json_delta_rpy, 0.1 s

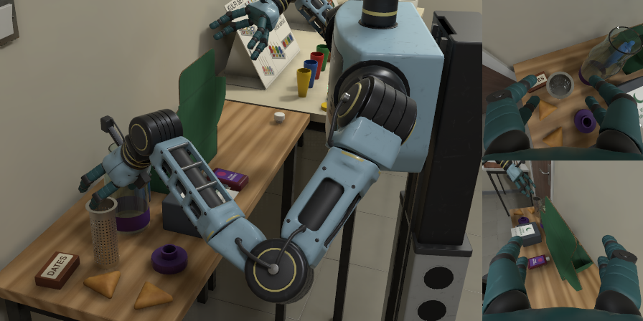R 335 -385 323, 63 62 -46, 74 -66 14, 112, tips 19 -66 131, 19 66 131, -19 66 131, -19 -66 131. L 531 107 191, 52 -42 -75, -61 -79 2, 75, tips 19 46 131, 19 -45 131, -19 -45 131, -19 45 131. Base. Camera 219 1139 827, 5 -88 -48, -100 -7 2

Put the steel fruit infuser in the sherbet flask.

{"left": {"position": {"x": 0.4, "y": -0.8, "z": -2.0}, "grip": 0.68}}
